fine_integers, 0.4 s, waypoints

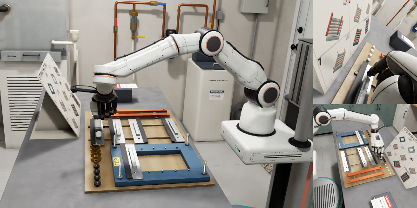R 753 -25 38, 0 0 -100, -1 -100 0, 96, tips 22 -14 176, 22 146 177, 9 62 106, -14 57 94, -31 56 84. Base. Camera 796 1361 645, -19 -92 -34, -98 18 5
75315,-2528,3834,-31397,117,-36,9641,2153,-1375,17579,2160,14582,17711,898,6210,10556,-1384,5681,9395,-3056,5571,8444,0,0,0

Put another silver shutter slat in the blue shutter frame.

75305,-2505,3738,-31398,-14,-9,7009,2182,87,17694,2144,13358,17818,828,6207,10512,-1389,5700,9375,-3036,5564,8416,-6,-4,1
